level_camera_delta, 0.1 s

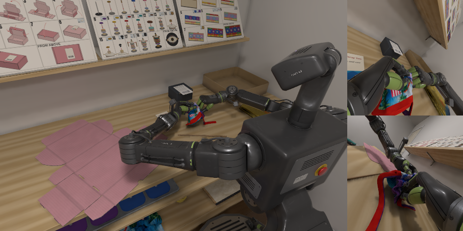R 149 669 992, -57 81 -17, -77 -59 -24, 0, tips 14 40 125, 24 48 125, 6 51 126, -10 43 56, -22 42 51. L 122 614 978, 92 14 36, 36 1 -93, 0, tips 15 -41 124, 24 -51 125, 6 -50 124, -10 -43 56, -22 -42 51. Base. Camera 1466, 1 57 82, 100 -2 0

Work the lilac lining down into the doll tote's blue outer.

R501495499500500503500t507545473i492479489m497477485r500500500l500500500 L500500500500500500501t506460475i494522488m499518488r499500500l501501501
